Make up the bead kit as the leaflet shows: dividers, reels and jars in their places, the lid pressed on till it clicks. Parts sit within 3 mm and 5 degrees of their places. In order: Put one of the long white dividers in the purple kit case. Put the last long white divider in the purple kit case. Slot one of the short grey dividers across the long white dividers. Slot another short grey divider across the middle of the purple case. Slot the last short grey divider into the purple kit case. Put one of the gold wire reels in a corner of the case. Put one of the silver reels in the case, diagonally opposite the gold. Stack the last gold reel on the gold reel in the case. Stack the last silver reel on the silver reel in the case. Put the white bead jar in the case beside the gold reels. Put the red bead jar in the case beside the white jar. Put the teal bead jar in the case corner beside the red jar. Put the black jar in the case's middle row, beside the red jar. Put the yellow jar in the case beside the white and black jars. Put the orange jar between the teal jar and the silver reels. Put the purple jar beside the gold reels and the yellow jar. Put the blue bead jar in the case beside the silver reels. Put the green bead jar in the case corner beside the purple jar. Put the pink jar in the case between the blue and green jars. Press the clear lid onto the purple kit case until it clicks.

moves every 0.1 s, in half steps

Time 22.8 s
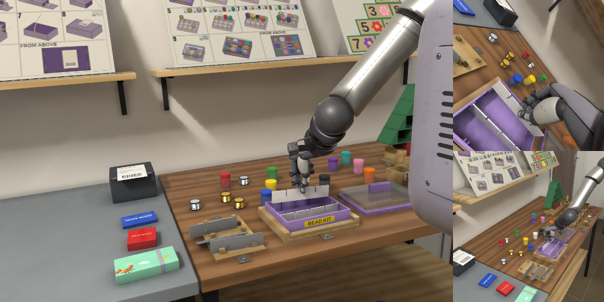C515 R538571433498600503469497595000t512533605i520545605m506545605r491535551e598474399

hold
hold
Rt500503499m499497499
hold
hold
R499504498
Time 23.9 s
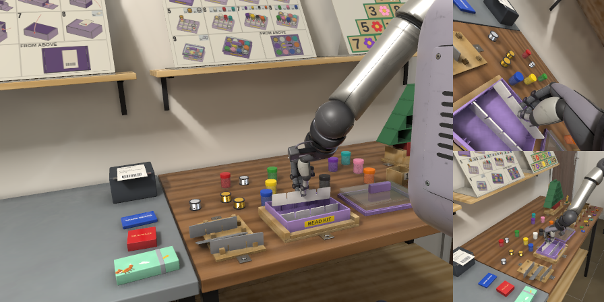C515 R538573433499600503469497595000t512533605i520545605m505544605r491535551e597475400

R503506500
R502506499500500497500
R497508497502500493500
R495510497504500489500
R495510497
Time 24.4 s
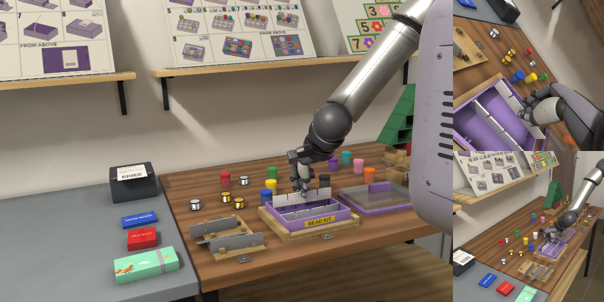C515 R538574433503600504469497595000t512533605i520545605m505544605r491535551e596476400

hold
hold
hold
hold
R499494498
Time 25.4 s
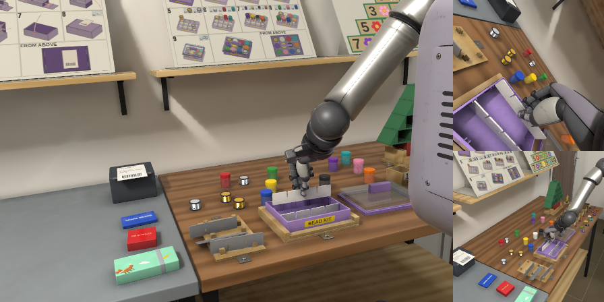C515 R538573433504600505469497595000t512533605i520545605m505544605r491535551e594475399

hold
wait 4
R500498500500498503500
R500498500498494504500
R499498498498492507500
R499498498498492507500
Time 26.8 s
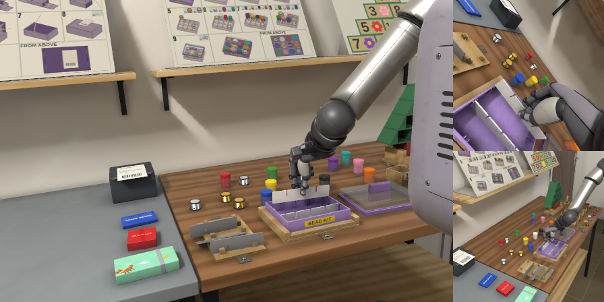C515 R538573433499600504464496593000t512533605i520545605m505544605r491535551e598475400

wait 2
R499504498499502498500
R500508500
R500510500
R501508502
R503506500
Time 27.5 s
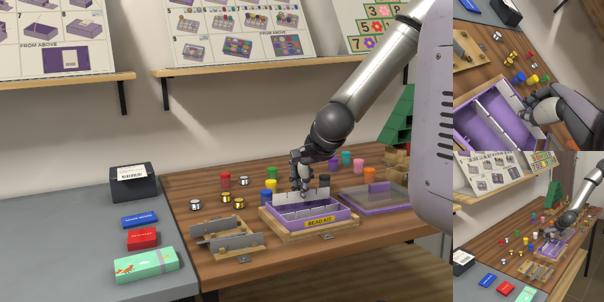C515 R538575434500600503465497594000t512533605i520545605m505544605r491535551e597476400

R504504499
R504504499
R502506499500500497500
R499508498502500493500
R496510498504500489500t499504499i500499500m500499499
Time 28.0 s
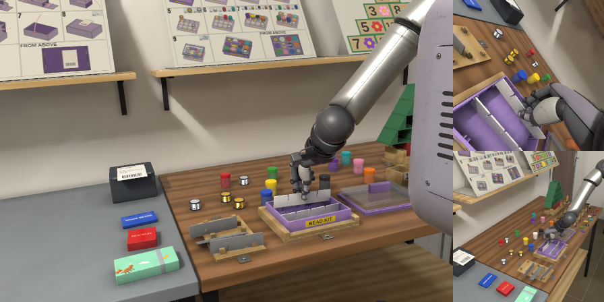C515 R539576434502600503465498594000t512533605i520545605m505544605r491535551e597477401

hold
hold
R497500497
hold
hold
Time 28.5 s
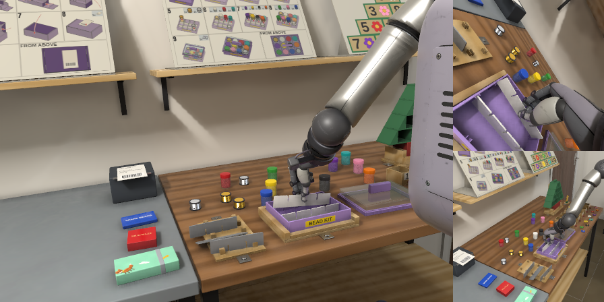C515 R539577434505600504465498594000t512533605i520546606m505545605r491535551e594477401

R499490498
R499480498
R499474498
R499472498
R499476498
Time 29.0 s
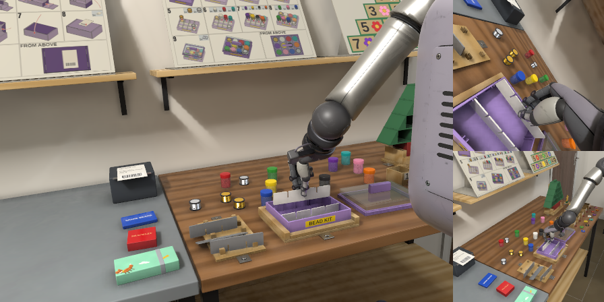C515 R538573434505600504465498594000t512533605i520546606m505545605r491535551e595475399

R499478498
hold
R499492498
hold
hold
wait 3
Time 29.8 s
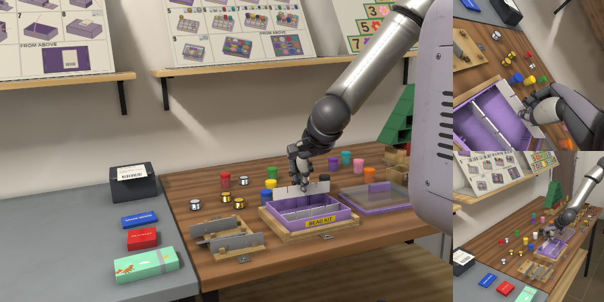C515 R538571434505600504465498594000t512533605i520546606m505545605r491535551e595473399

R499506496501500502500
R500514494504500505500
R499516493
R499514496
R500510497
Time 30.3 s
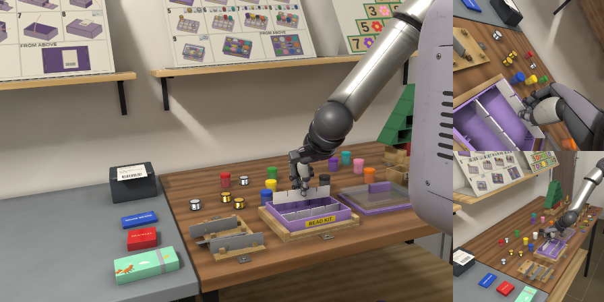C515 R538574433503600506465495594000t512533605i520546606m505545605r491535551e596475400

R502506499
R503504500
R503504500
R503506500
R502508499502500499500
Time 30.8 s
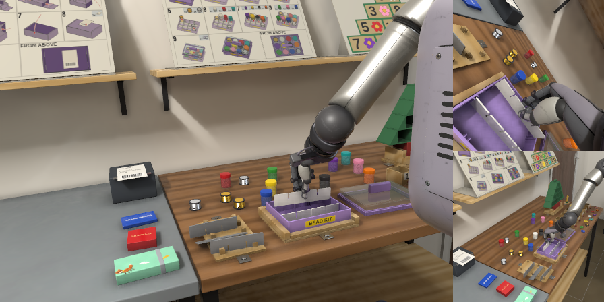C515 R539575433503600506465495594000t512533605i520546606m505545605r491535551e596476400

R497508497503500495500
R496510495503500492500
hold
R497502497502500496500
hold
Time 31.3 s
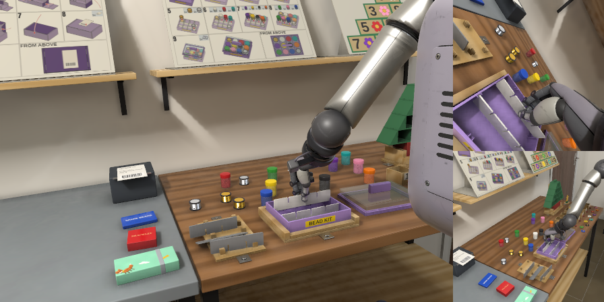C515 R539577433507600507465495593000t512533605i520546606m505545605r491535551e593477400

R499498498
hold
hold
R499504498499500498500t501503499i500498499
R499510498
R499514498500500497500
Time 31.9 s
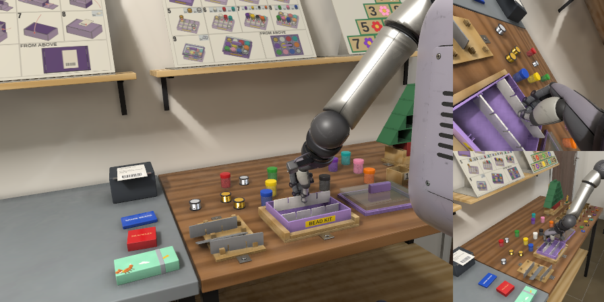C515 R538578433507599507465496594000t512533605i520545606m505545605r491535551e593477400

R499516498
R499516498
R499516498
R499514498
R499512498t500503499
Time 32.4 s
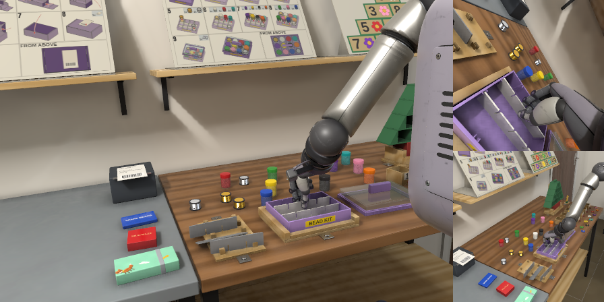C515 R538581433508599507465496593000t512533605i520545605m505545605r491535551e591480401

Rt500501500i500499500m500499500
Rt500499500i500501500m500501500
Rt500498500i500502500m500503500
Rt500497500i500504500m500504500
Rt500497500
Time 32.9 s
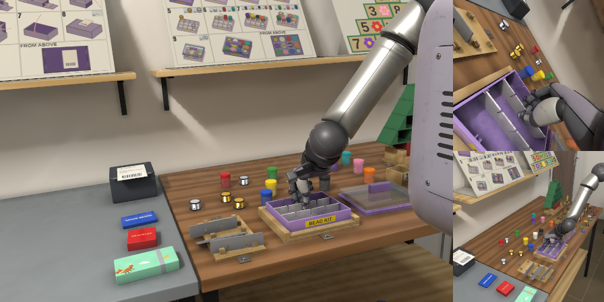C515 R538582433508599507465496593005t512531605i520548606m505548605r491535551e591481402

Rr500500501
Rr500499503
Rr500499504
hold
Ri499500500r500500502
hold
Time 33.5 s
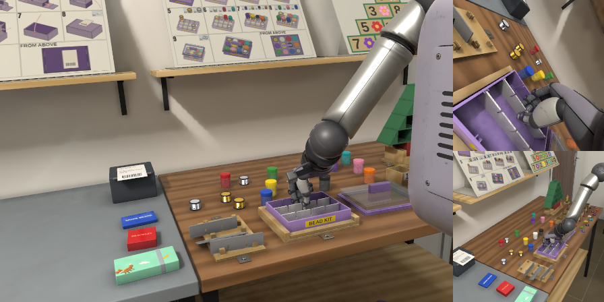C515 R538582433508599507465496593007t512529605i520550606m505549605r491534555e591481402

hold
R500484497
R497468497
R492448497498500501500
R479438492
R451438484497502503500
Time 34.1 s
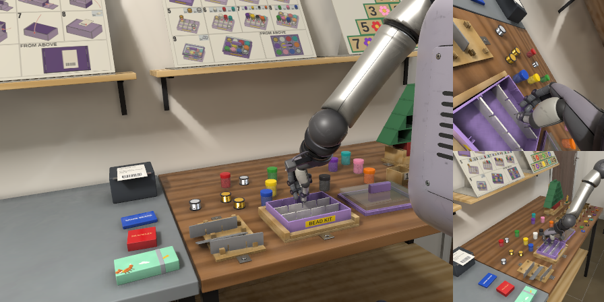C515 R537575433507599507465496594007t512529605i520550606m505549605r491534555e592476400

R421448474495502504500
R395464465495502504500
R382480460495500504500
R378492458495500504500
R376496460495500507500
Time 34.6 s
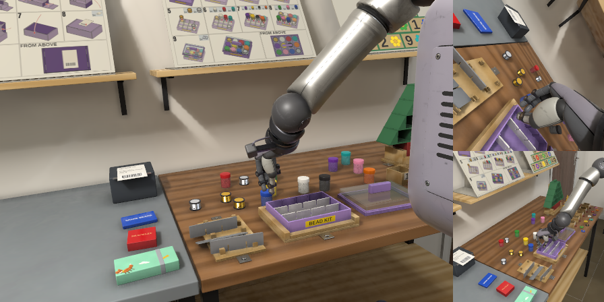C515 R517568427505600504466498594007t512529605i520550606m505549605r491534555e579474396

R378500458495502507500
R379504460495502507500
R389516462e426552480
R406526468497500505500
R438532478
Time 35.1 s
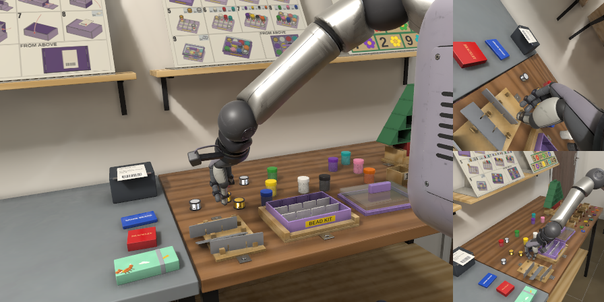C515 R493570419501600500467500594007t512529605i520550606m505549605r491534555e562483392

R467532487
R489522494
hold
hold
hold
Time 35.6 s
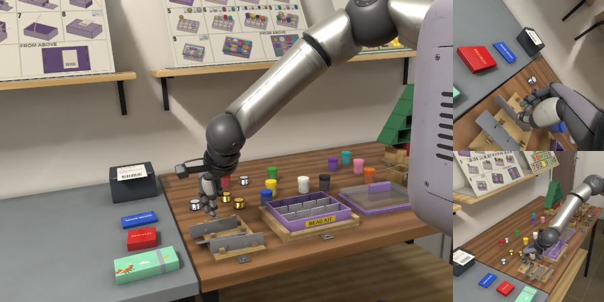C515 R488575418500600500467500594007t512529605i520550606m505549605r491534555e559487391

hold
hold
hold
R500498500
hold
hold
R502498499
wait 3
R503510500
R503520500
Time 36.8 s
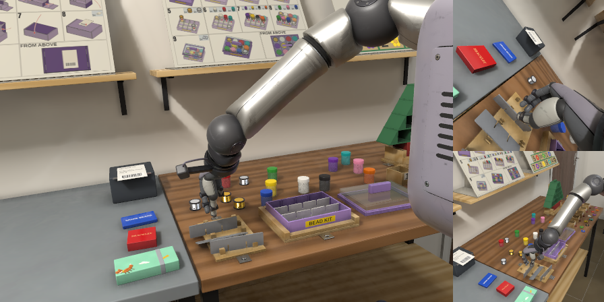C515 R489575418500600500467500594007t512529605i520550606m505549605r491534555e559487391

R503530500
R502528499
R502524499
R502520499
hold
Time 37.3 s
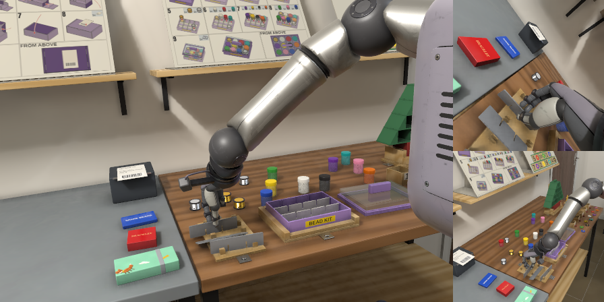C515 R489581418500600500467500594007t512529605i520550606m505549605r491534555e557491391

hold
hold
Rt500505500i500495500m500497501
Rt500506500i500494500m500496501
R500500497t500506500i500493500m500495500
Rt501503499i500497499m500498499
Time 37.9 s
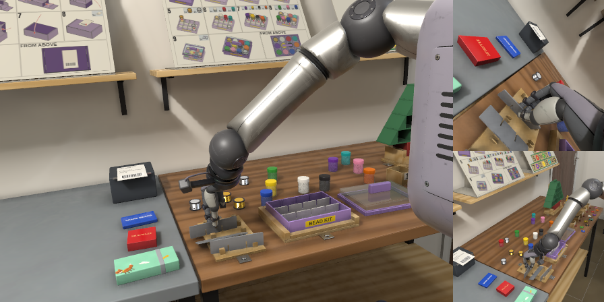C515 R489581418500600500467500594000t512533605i520545606m505546606r491534555e557491391

Rt501505498i499497498m500498498r500500499
Rt501506498r500500498
Rt501507498i500497499m500497499
R500498500r500500498
hold
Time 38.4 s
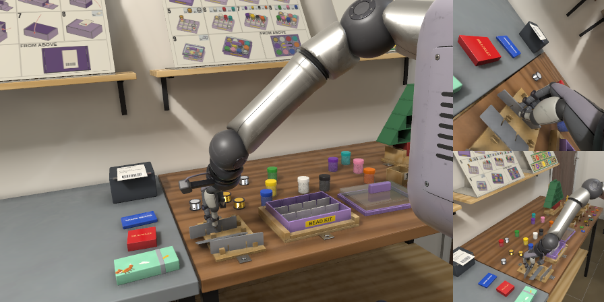C515 R489581418500600500467500594000t512534605i521545606m505546606r491534553e557491391

hold
R500480500i499496499r500501498
R502458499500502500500
R503440500500510500500
R509436498500518500500e514464498
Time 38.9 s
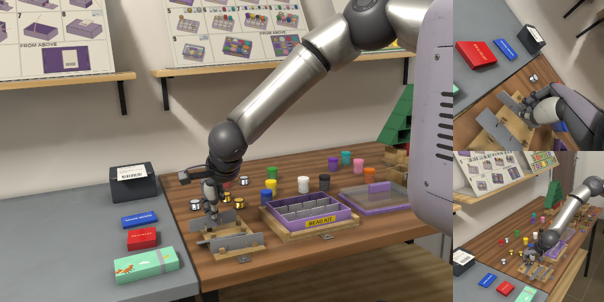C515 R489576418500600500468500595000t512534605i521544606m505546606r491535551e558488390

R524444503500528500500
R538452507500536500500
R545468509499540498500
R541478507499544498500
R535488506500546500500
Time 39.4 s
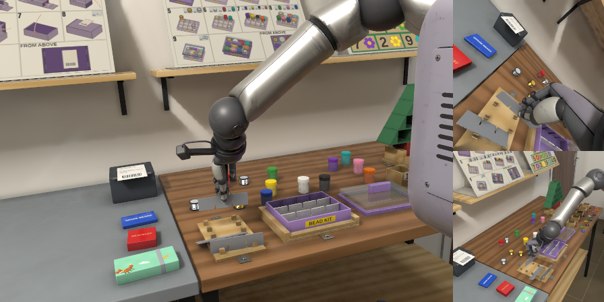C515 R496567419500600499492501600000t512534605i521544606m505546606r491535551e561481390

R531494505500548500500
R534496505502548499500
R537496505500548497500e498504501
R541496507502546499500e504504505
R545496509500548500500
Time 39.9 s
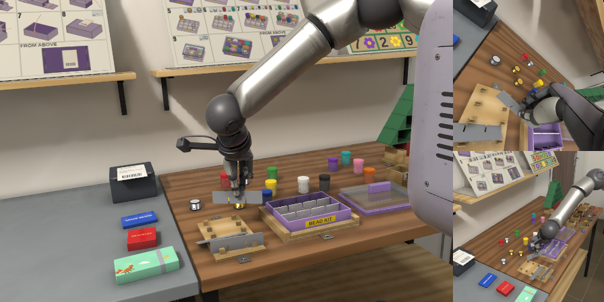C515 R503566421500600500527500596000t512534605i521544606m505546606r491535551e561481390

R550498509500548500500
R555498511500548500500
R556500509500546500500
R556500509499546498500
R553500509499548498500e515506514
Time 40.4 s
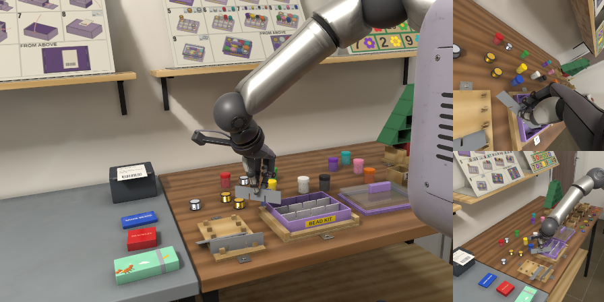C515 R514566423499600500558501582000t512534605i521544606m505546606r491535551e563481391

R548498509499548498500e515508514
R541500507502548499500e509510511
R537500505502548499500e505512509
R532502503502548499500
R531502505500546500500
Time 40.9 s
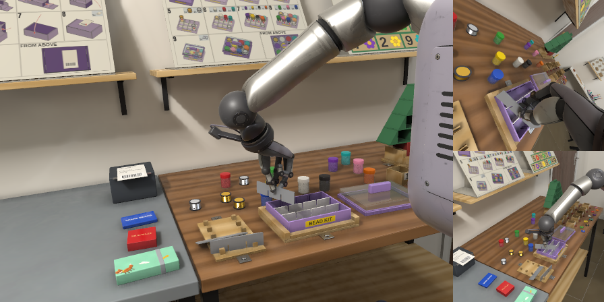C515 R523566425500600500583500556000t512534605i521544606m505546606r491535551e565483393

R538508507500540500500
R545516509499534498500
R541524507499528498500
R527528503500524500500
R513522499500516500500
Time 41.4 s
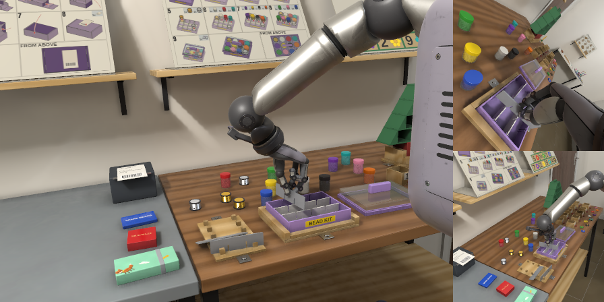C515 R531570426500600499594500534000t512534605i521544606m505546606r491535551e567485396

hold
hold
hold
R500498500
hold
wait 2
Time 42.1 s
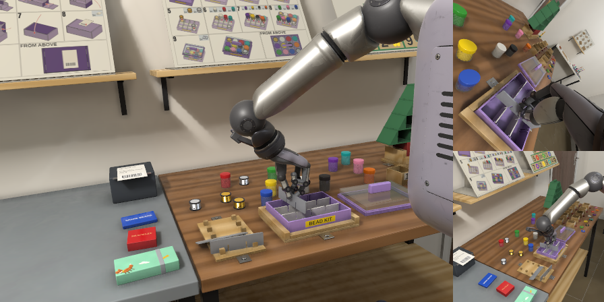C515 R532572426500600499595500531000t512534605i521544606m505546606r491535551e567487396

R499498498499504496500
R499498498495510491500
R498498501494514487500
R498498501491514487500
hold
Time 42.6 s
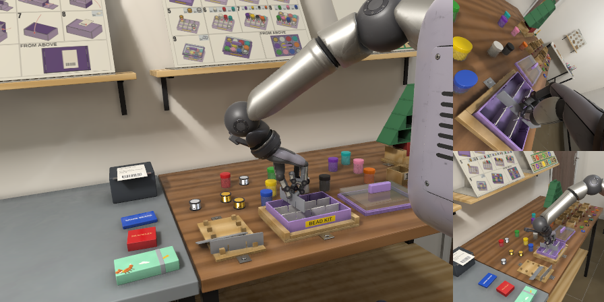C515 R532572427506600496597495525000t512534605i521544606m505546606r491535551e564490395

hold
hold
hold
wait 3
R500504497
R500508494502502499500t502507498i498496499
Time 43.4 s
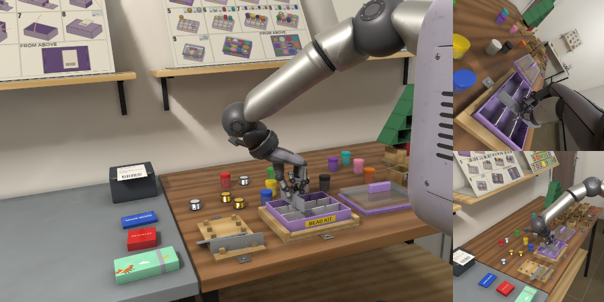C515 R532572426508600494597494523000t512534605i521544606m505546606r491535551e563491395

R500510497
R499508498
R498506501500500500500
R498504501
R498504501
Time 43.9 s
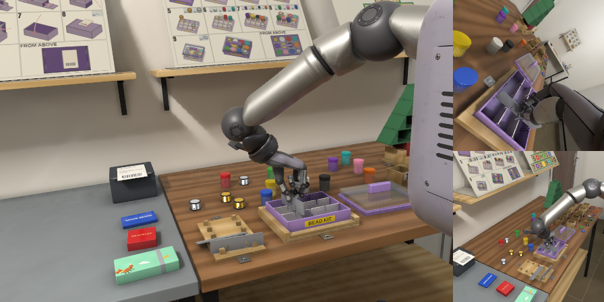C515 R532574427508600494597493522000t513534605i520544606m505545606r491535551e563493395

R500506500503500500500e503508503
R502508496508500503500
R502510493512500505500
R502506493
hold
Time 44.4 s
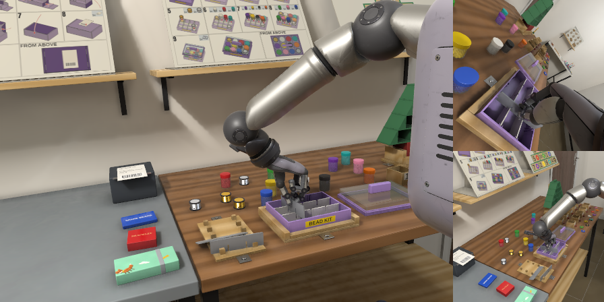C515 R532576426506600500597494522000t513534605i520544606m505545606r491535551e563493395

hold
hold
R500498497
hold
hold
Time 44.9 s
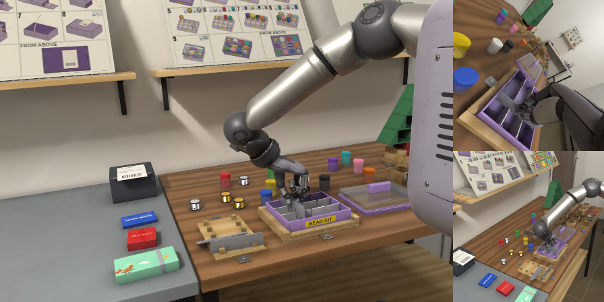C515 R532576426506600500597494522000t513534605i520544606m505545606r491535551e563493395

R500490497
R500482497
R500476497
R502474499
R500478500
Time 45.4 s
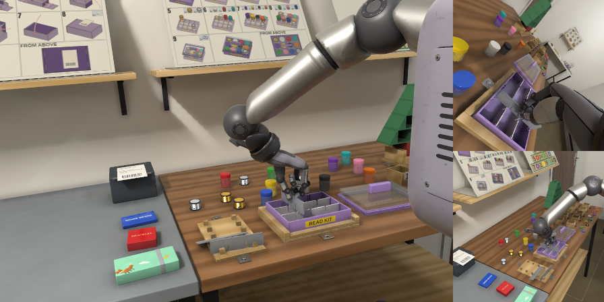C515 R532572426506600500597494522000t513534605i520544606m505545606r491535551e564490395

R500480500
hold
hold
Rt500506498
hold
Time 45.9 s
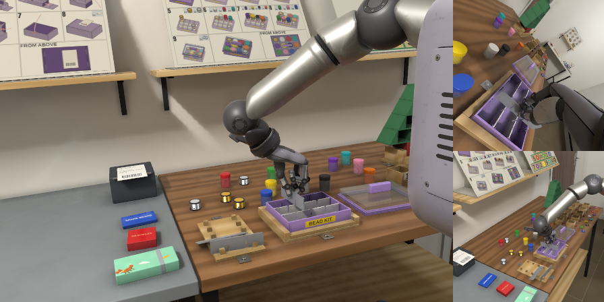C515 R532570426506600500597494522000t512534605i520544606m505545606r491535551e564489395

hold
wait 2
R499504498500498497500
R497510497499498493500
R499514496
R499514496
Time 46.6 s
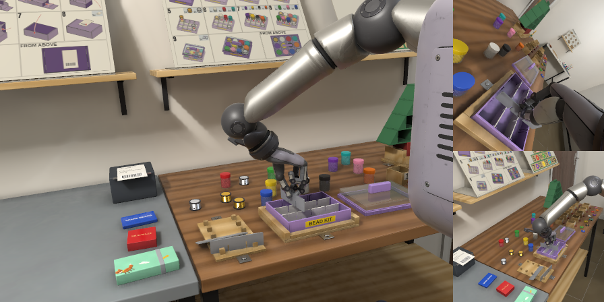C515 R532572426509600499597492523000t512533605i520544606m505545606r491535551e563491394

R499510498
R498506501
R500504503
R500504503
R498506501
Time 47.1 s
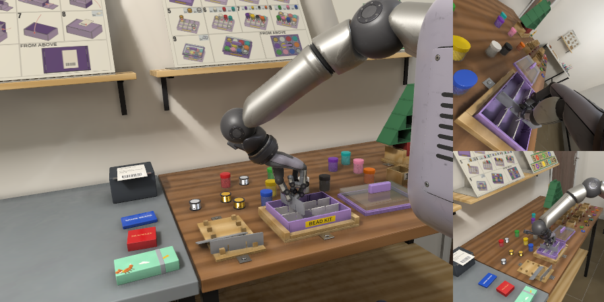C515 R532573427509600499597491523000t512533605i520544606m505545606r491535551e562492394

R499508498501500502500
R502508496508500503500
R502508493512500505500e505494503
R502504493
hold
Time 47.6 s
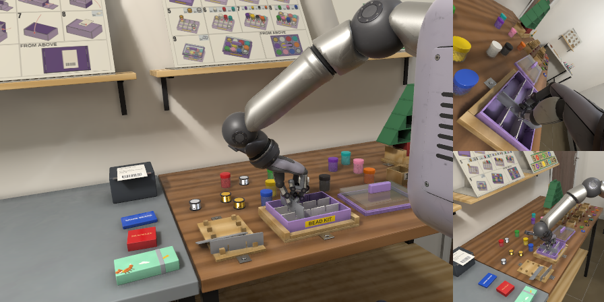C515 R532575426507600504597492523000t512533605i520544606m505545606r491535551e563492395

R502500496
hold
hold
hold
R499504498503500500500
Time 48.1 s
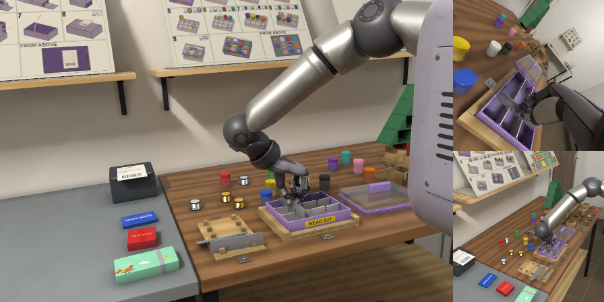C515 R532575426507600505597492523000t512533605i520544606m505545606r491535551e563492395

R499510498504502499500
R500516497
R500516497
R502516499
R500516500
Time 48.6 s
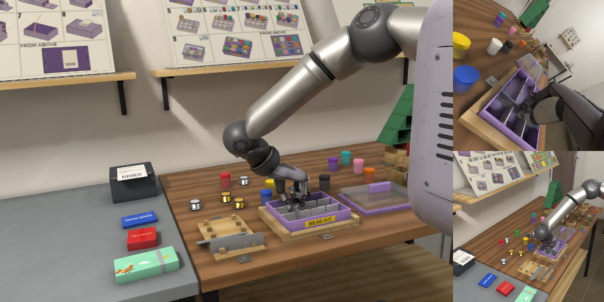C515 R532579426507600506597492522000t512533605i520544606m505545606r491535551e562494394

R499514498
R499512498t501505499i500497499m500498500
Rt500502500i500499500m500499500
Rt500499500i500501500m500501500
Rt500498499i499502500m500502499
